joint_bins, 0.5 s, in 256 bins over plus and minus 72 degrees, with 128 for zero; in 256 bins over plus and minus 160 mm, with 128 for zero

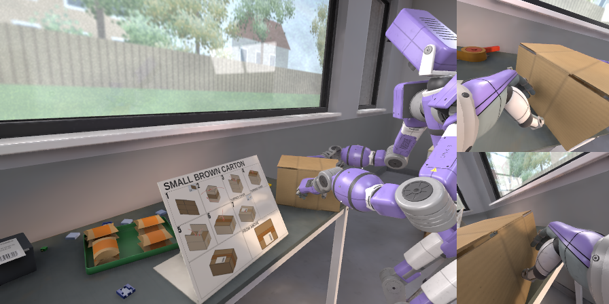R joints 19 34 19 83 102 -60 -27, 464 -335 89, 20 77 -61, 97 -5 25, 55, tips 15 11 124, 21 82 125, 4 82 126, -12 82 122. L joints 58 41 -63 107 58 -32 45, 430 -26 89, -25 -66 -71, -94 35 0, 55, tips 15 -12 124, 21 -82 125, 4 -82 126, -12 -83 122. Torso joints 441. Base. Camera 464 1013 477, 30 -93 -22, -95 -32 2

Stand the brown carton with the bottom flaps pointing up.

130 142 118 143 117 128 171 147 128 128 128 128 128 128 128 128 128 128 128 128 132 129 133 136 127 119 135 146 128 128 128 128 128 128 128 128 128 128 128 128 128 128 128 128
